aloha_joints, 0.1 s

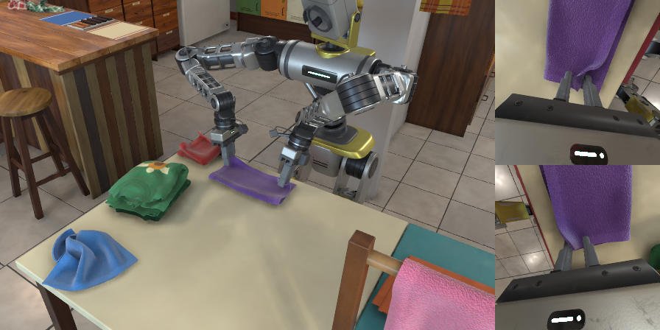R joints 60 70 -81 137 -110 76 -27, 293 -209 869, 5 14 -99, 100 7 6, 21. L joints 107 2 -127 132 -126 64 54, 292 6 872, 38 -11 -92, -92 -6 -38, 22. Torso joints 413. Base. Camera 1223 538 1659, -67 -48 -56, -59 81 1
[1.871, 0.028, -2.210, 2.308, -2.192, 1.116, 0.949, 0.20, 1.046, 1.227, -1.408, 2.396, -1.922, 1.321, -0.474, 0.19, 0.413, 0.000, 0.000, 0.000]

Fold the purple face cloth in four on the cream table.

[1.883, 0.036, -2.205, 2.296, -2.166, 1.101, 0.918, 0.29, 1.037, 1.241, -1.412, 2.415, -1.934, 1.315, -0.466, 0.31, 0.413, 0.000, 0.000, 0.000]
